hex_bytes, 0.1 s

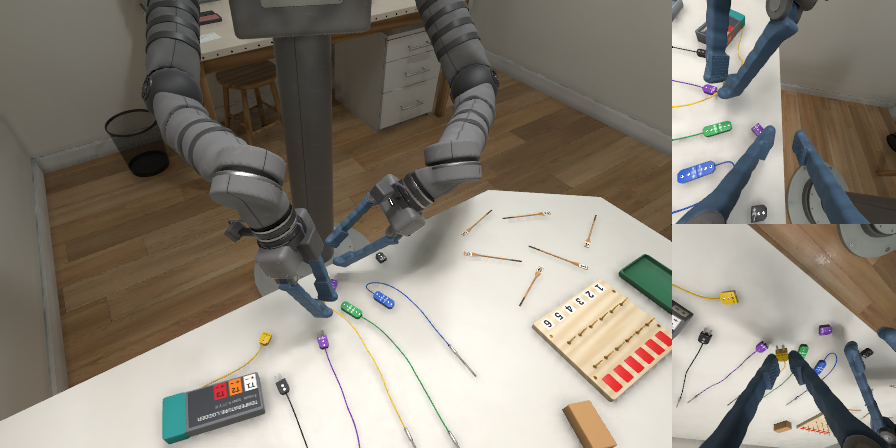R -23 539 344, 34 93 -10, 26 0 96, 14. L 2 547 459, -72 68 -13, -35 -20 91, 26. Camera 1381, 0 72 69, 100 1 0

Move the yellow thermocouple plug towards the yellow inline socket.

86F8597F37547CE6A2FFF81D7E982A7F981383FC96
